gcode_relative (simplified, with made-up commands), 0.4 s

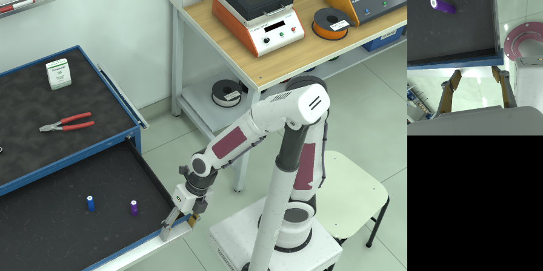R 163 302 76, -5 36 -93, -2 -93 -36, 82. Camera -553 776 1560, 51 -39 -77, -55 -83 5

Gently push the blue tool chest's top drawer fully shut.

G91 G1 X31.2 Y0.5 Z-0.4 A-0.1 B-0.9 C0.1 S79.9
